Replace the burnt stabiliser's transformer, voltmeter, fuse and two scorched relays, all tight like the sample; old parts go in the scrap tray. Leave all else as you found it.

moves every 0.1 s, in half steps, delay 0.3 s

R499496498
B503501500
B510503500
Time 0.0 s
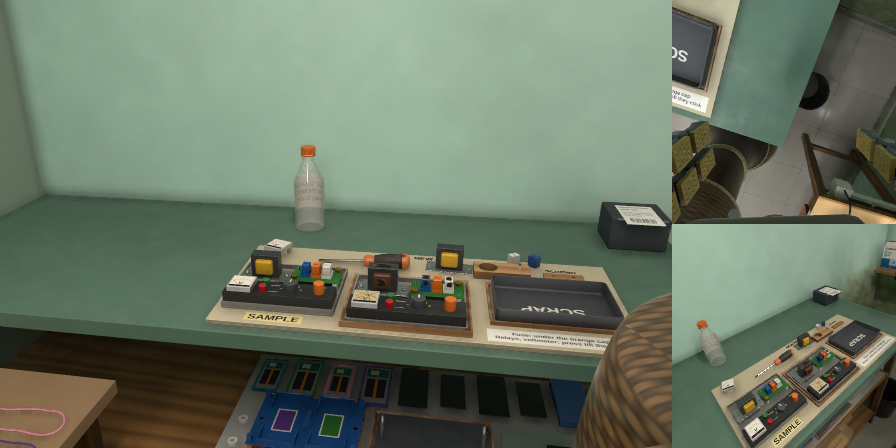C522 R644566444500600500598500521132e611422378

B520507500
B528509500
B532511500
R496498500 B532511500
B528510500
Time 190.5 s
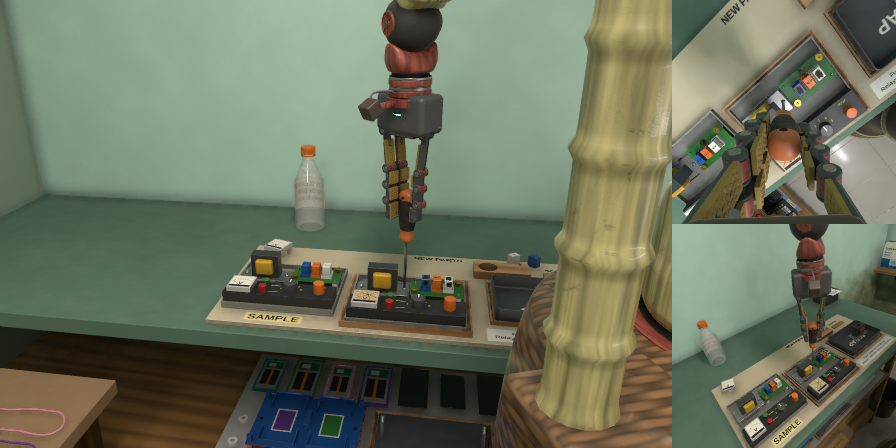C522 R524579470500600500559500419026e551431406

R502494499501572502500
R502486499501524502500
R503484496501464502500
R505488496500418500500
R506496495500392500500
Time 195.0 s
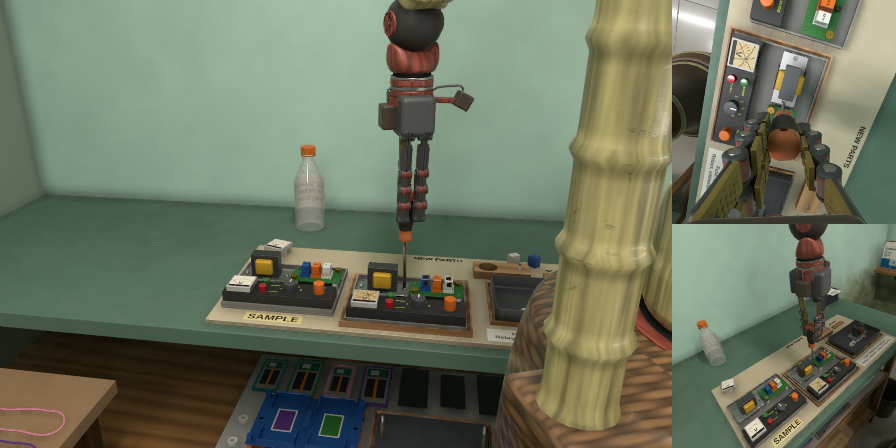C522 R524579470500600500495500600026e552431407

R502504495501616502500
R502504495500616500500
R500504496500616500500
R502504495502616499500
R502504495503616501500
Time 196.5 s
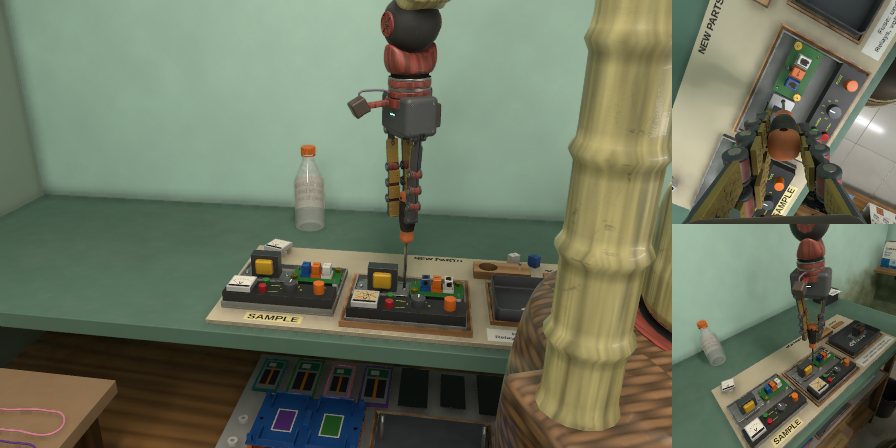C522 R523579470500600500514500401026e551431407

R503486496501464502500
R503488496501418502500
R505494496500394500500
R505496496500388500500
R505496497500386500500
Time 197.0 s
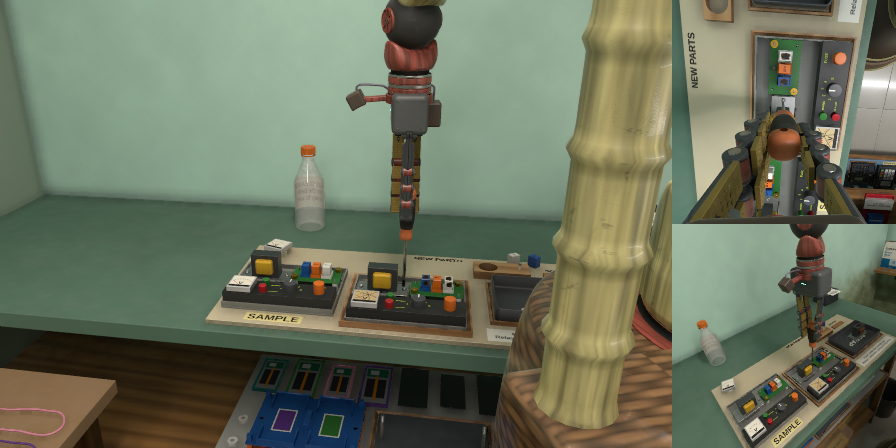C522 R523578470500600500510500401026e552430405

R505498497500386500500
R506496499500386500500
R505498497500386500500
R504496500500386500500
R504498498500388500500
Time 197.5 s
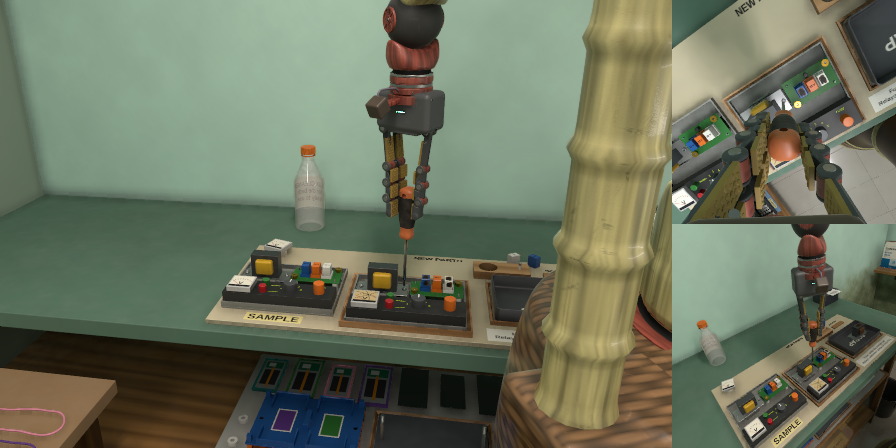C522 R524578469500600500588500453026e552430405

R504496500500388500500
R504498500500386500500
R503496501500386500500
R503496501500386500500
R503496501500386500500
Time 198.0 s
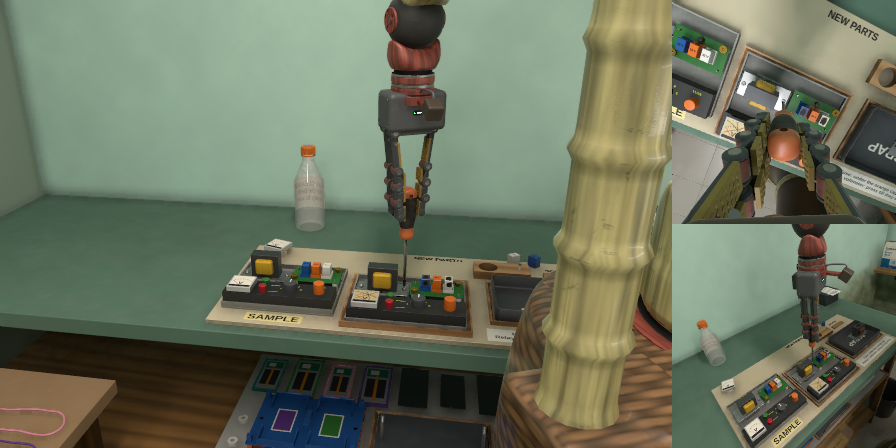C522 R524578470500600500592500538026e552430405

R502498499500386500500
R502498499500388500500
R500496500500388500500
R501496502500386500500
R500496500500386500500
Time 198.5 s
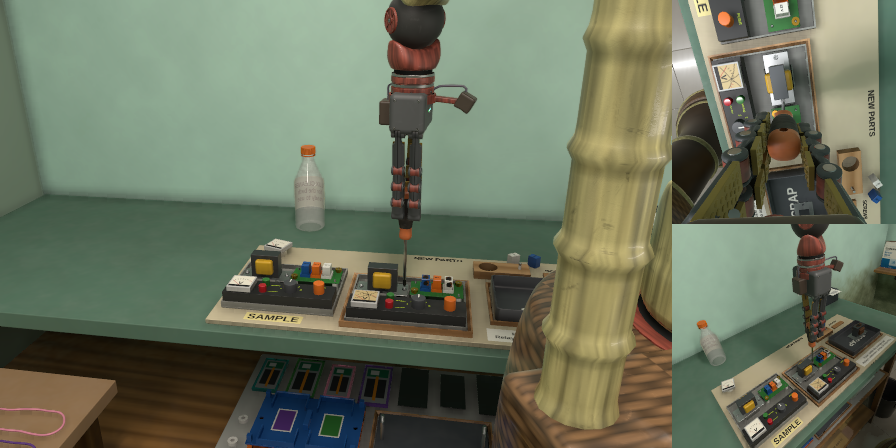C522 R524578470500600500519500598026e552430406

R502498499500386500500
R501498497500386500500
R501498497500386500500
R499498498500394500500
R501504497498430501500
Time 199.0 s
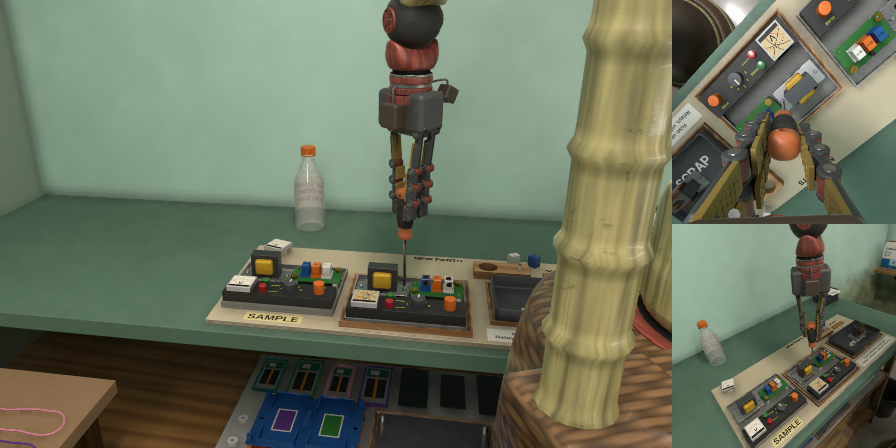C522 R524578471500600500422500563026e552430406

R502510499
R504510498
R504504498501500502500
hold
hold
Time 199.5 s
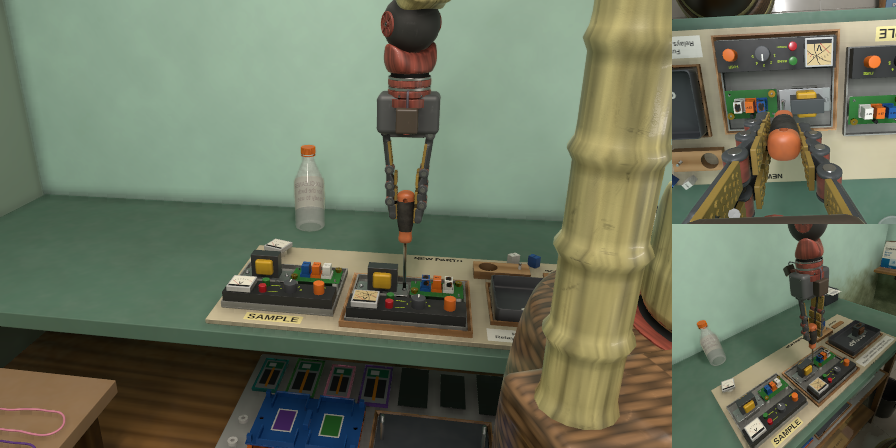C522 R524579471500600499402501517026e551431407

hold
R502504499502544499500
R504506498502588499500
R505506497503614501500
R505506497503616501500
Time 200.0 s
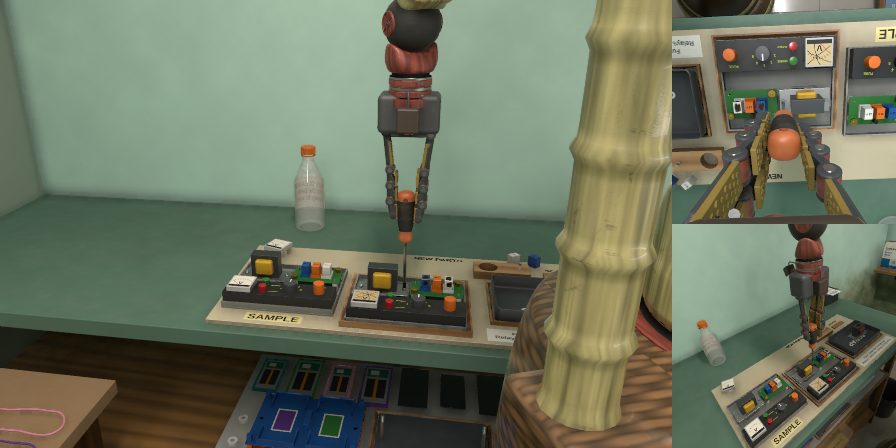C522 R524579471500600499403500525026e551431407

R505506496503616501500
R505506496502616499500
R505506496502616499500
R505506496503616501500
R505506496503616501500
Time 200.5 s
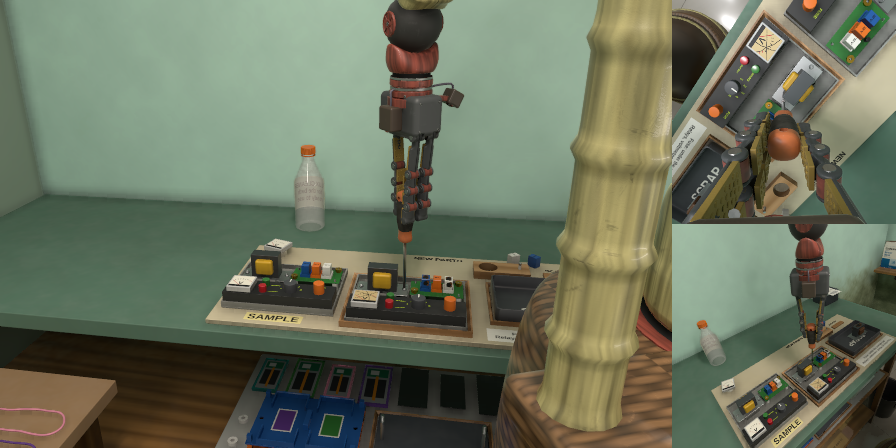C522 R524579471500600500467500594026e551431407

R505506496503616501500
R503506496503616501500
R502506495502616499500
R502506495502616499500
R502506495503616501500
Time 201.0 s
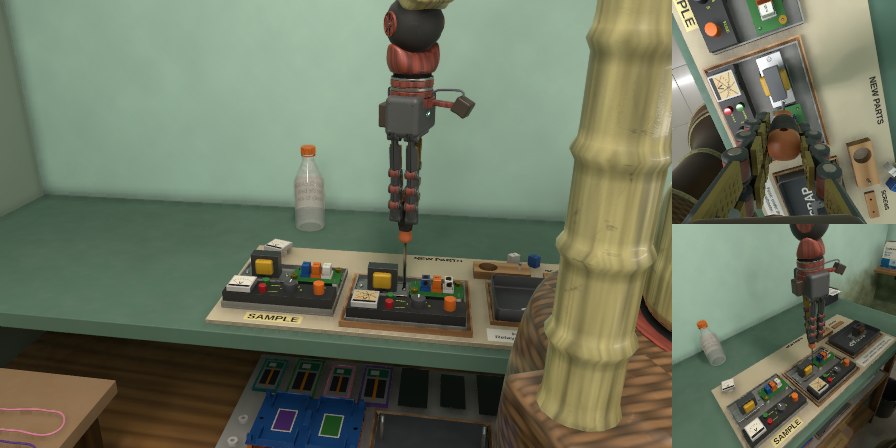C522 R524579470500600500560500580026e552431407

R504506494503616501500
R502506495503616501500
R503506496501616502500
R501506497501616502500
R501506497501616502500
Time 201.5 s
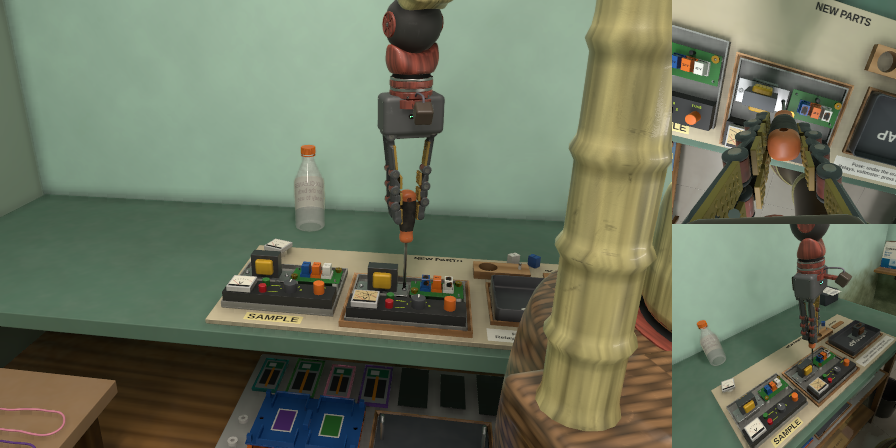C522 R524579470500600500600500495026e551431407

R500506496502612499500
R500506496502590499500
R502496499500500500500
hold
hold
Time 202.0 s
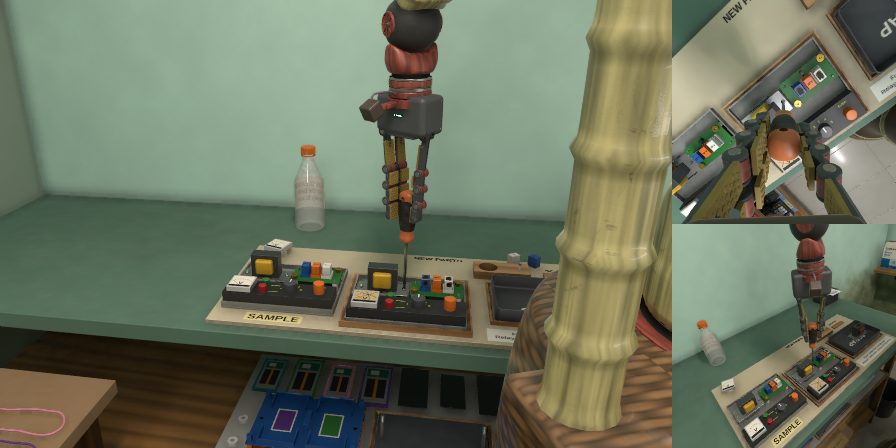C522 R524579470501600500563499422026e551431407

hold
hold
R503494496
R503484496503500501500
R502466499
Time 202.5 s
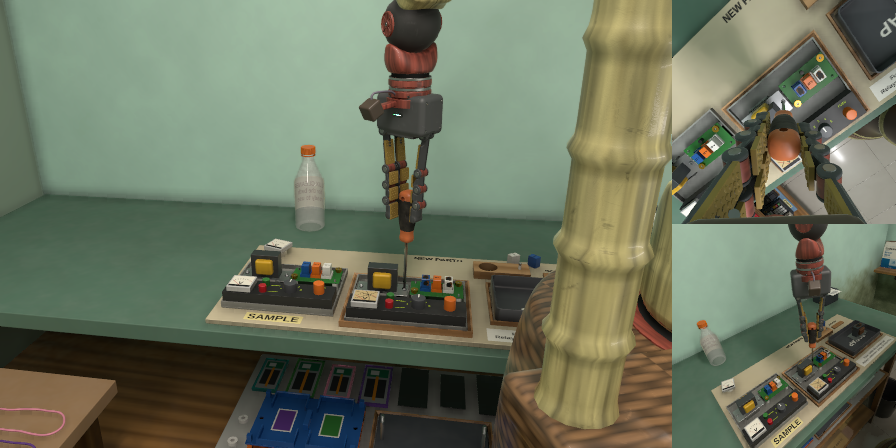C522 R524579470500600499569499427026e551431407

R501436502503496501500
R495422504500486500500
R478434524500452500500
R457460545499418498500
R444490558499396498500
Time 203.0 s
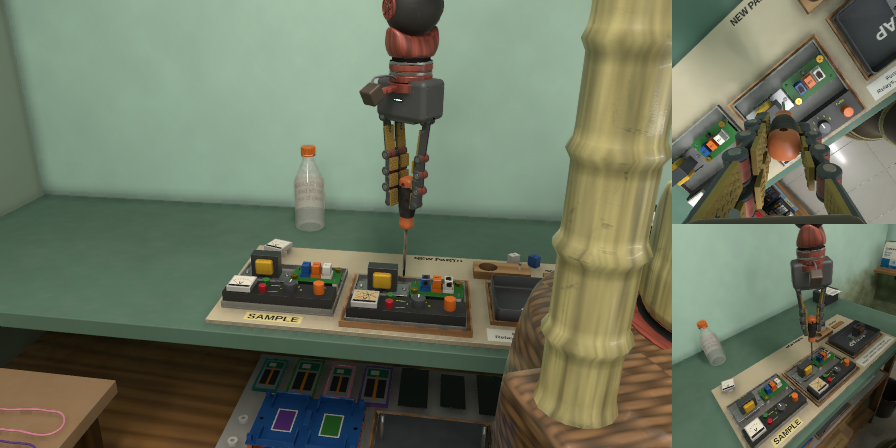C522 R524571470500600501570501429026e553428403

R439504563500392500500
R443510561500390500500
R445506557501390502500
R446504555501390502500
R445504556501390502500
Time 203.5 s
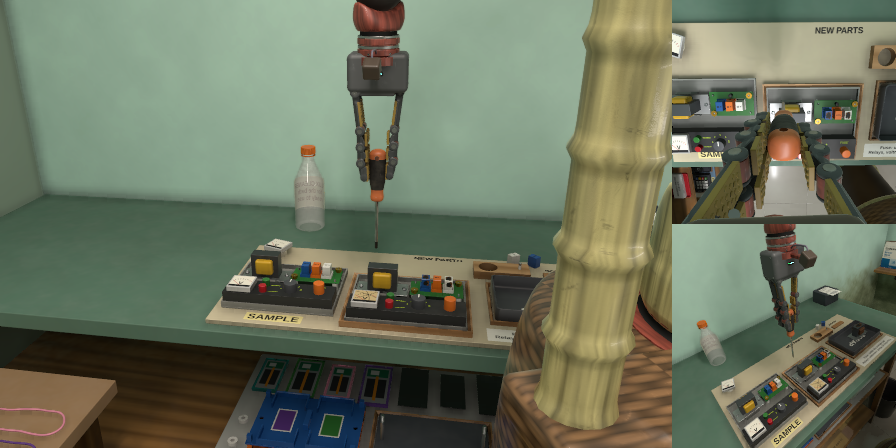C522 R510566484501600500600499505026e547432409

R444508558503390501500
R446512559504392503500
R463524549508404512500
R483536535509422524507
R512550512513452536500
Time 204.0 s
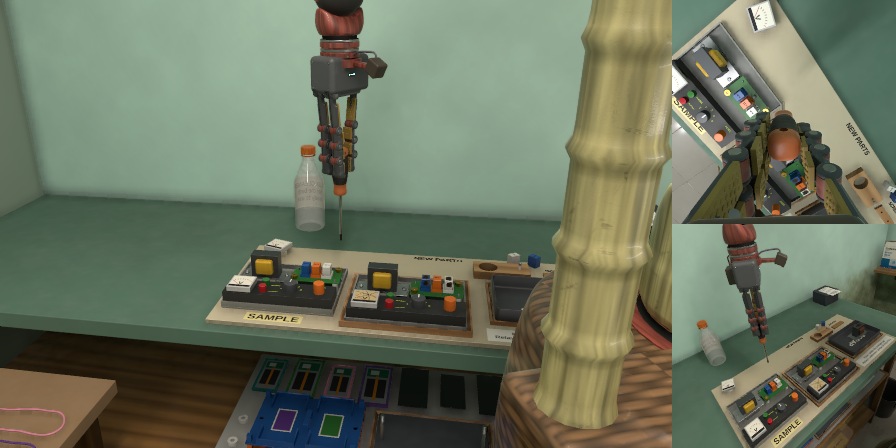C522 R495568498500600501554500584026e538443419

R534552497512478543500
R540546490509496538500
R532536493507502528500
R523530493503502512500
R525526492500500500500
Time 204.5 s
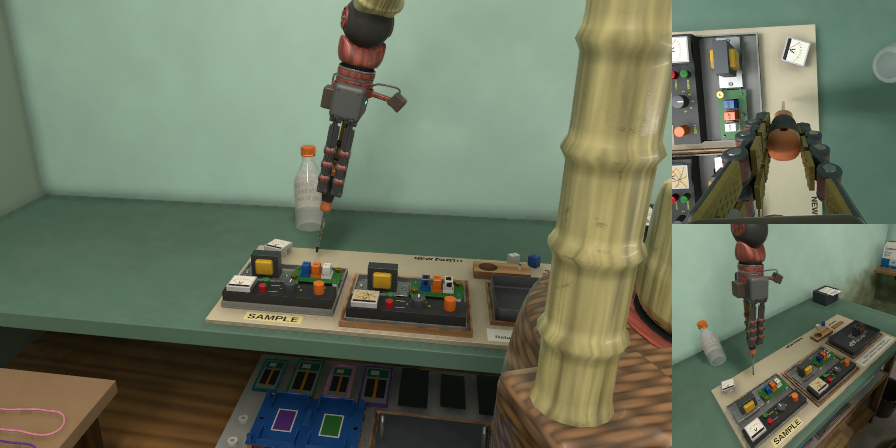C522 R496580503472596506518499598026e546446423

R540526490497500490500
R557532486497500484500
R564546485496502478500
R557554486496502478500
R549560487494500478500
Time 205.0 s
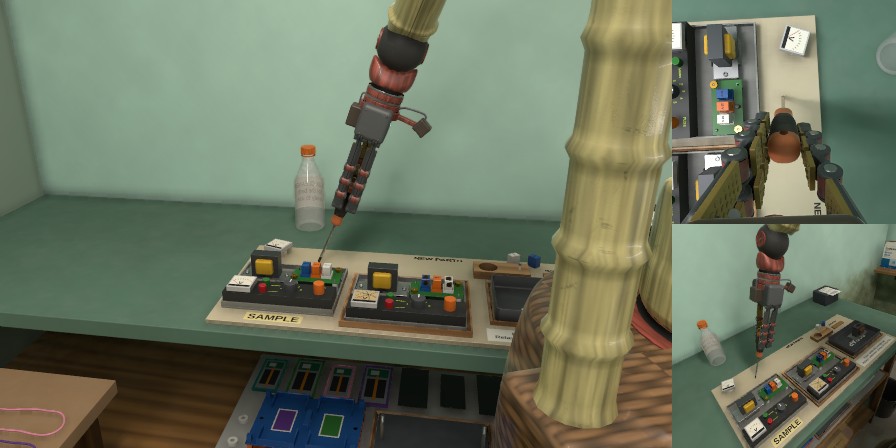C522 R505587501471596506518499598027e550448425

R541564489496500478500
R537562489496500478500
R531558490497500479500
R522550491498500483500
R517540494498500487500
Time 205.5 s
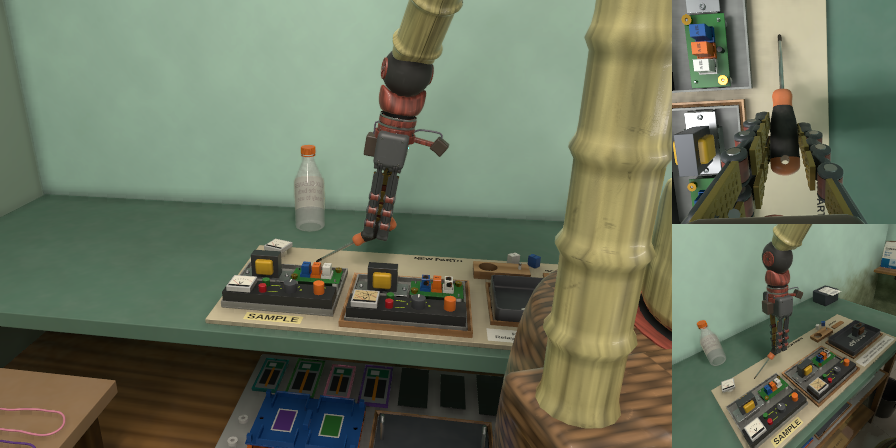C522 R515600500486599503518500598027e549453429

R513534496499500489500
R512528497497500490510
R508520494498500492506
hold
hold
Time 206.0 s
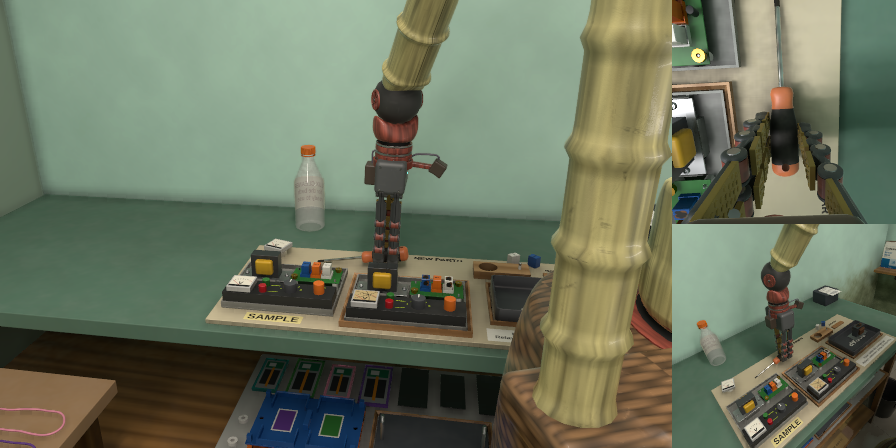C522 R520612499497600501518499598027e545463434

hold
R502496499499500498500
hold
hold
hold
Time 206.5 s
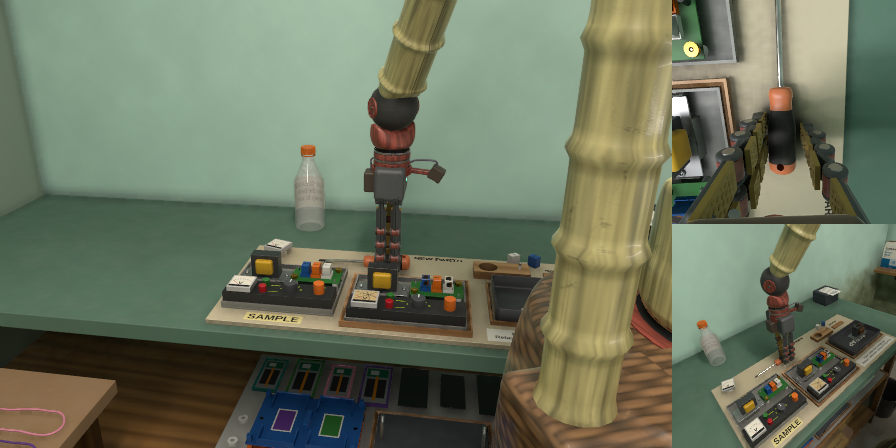C522 R520613498500600501518499598033e545464434

R501474497
R501450493
R495426476
R490422452500500500517
R481430427
R475446412
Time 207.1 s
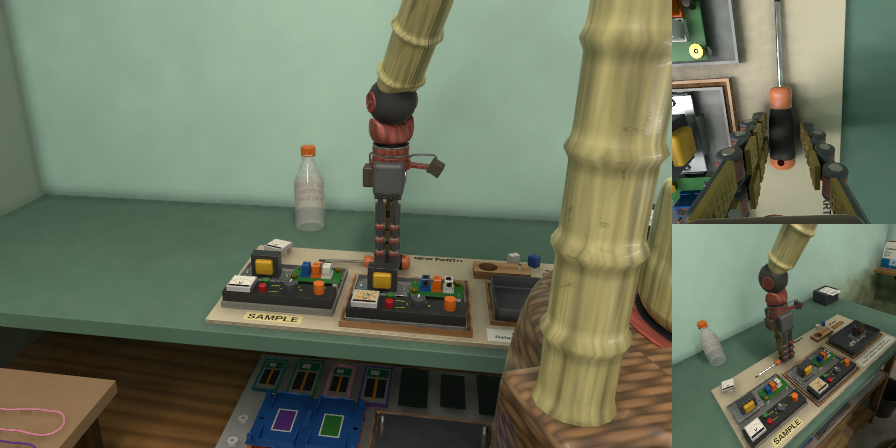C522 R520608498500600501518499598033e545458431

R473460402
R473464402
R473464402498498501500
R475466401
R474478404
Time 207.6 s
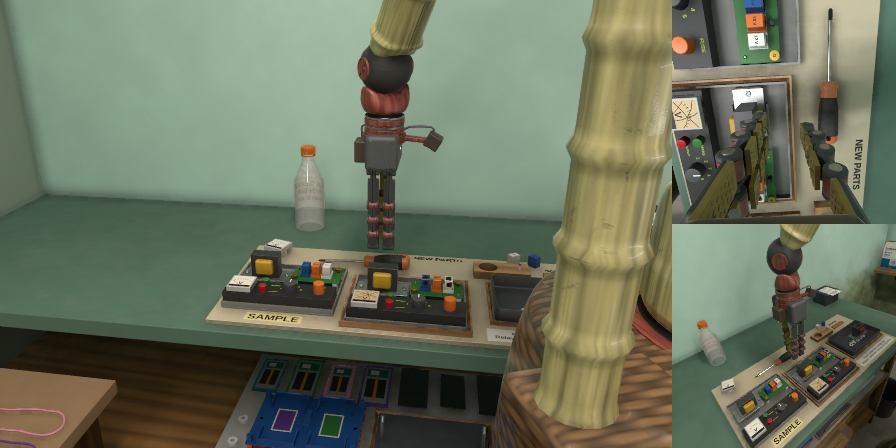C522 R514594478500600502518498598035e543442415

R477498411
R485520441
R494530474
R502524495
R504512498
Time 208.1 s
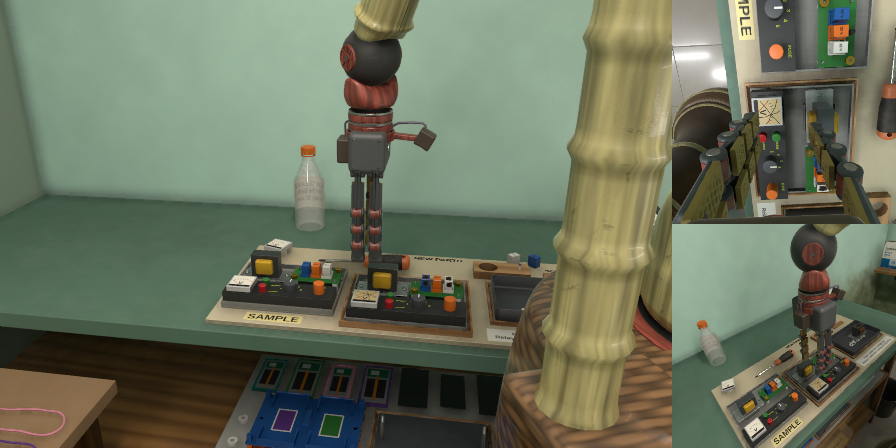C522 R507590455500600501518499598050e540435404

hold
hold
hold
hold
R502498499
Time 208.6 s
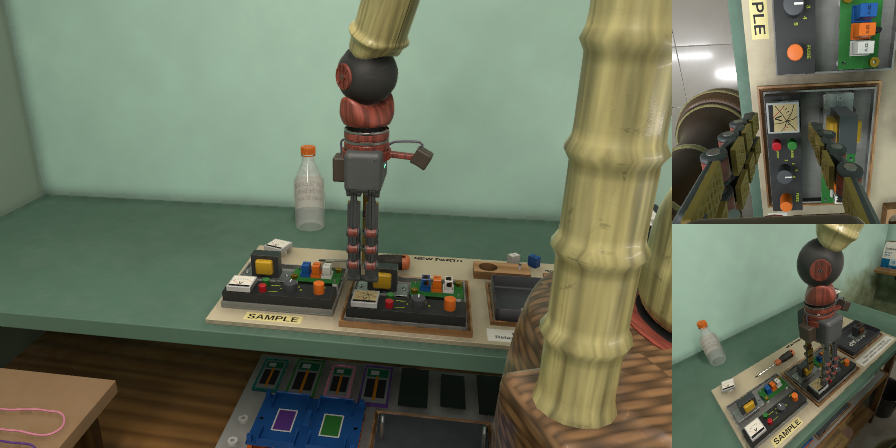C522 R507594453500600501518499598050e539437405

hold
hold
R502498499
hold
hold
